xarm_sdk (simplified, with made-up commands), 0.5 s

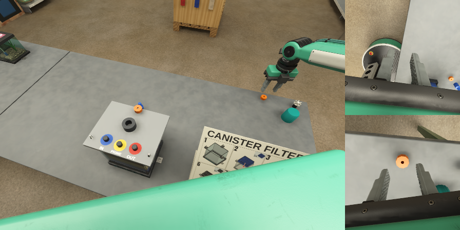R 557 -566 70, -1 0 -100, -23 -97 0, 46. L 401 502 318, -1 1 -100, 88 -48 -1, 28. Base. Camera 124 -14 635, 55 -11 -83, -19 -98 0
right.set_servo_cartesian([556.9, -566.5, 70.1, -179.9, 0.7, -13.1])
right.set_gripper_position(356)
left.set_servo_cartesian([400.8, 502.0, 317.5, -179.3, 0.0, 61.5])
left.set_gripper_position(217)
base.move(0.0, 0.0, 0.0)

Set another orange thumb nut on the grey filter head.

right.set_servo_cartesian([558.0, -569.6, 65.9, -180.2, 0.4, -13.2])
left.set_servo_cartesian([400.7, 502.4, 317.5, -179.3, 0.1, 61.5])
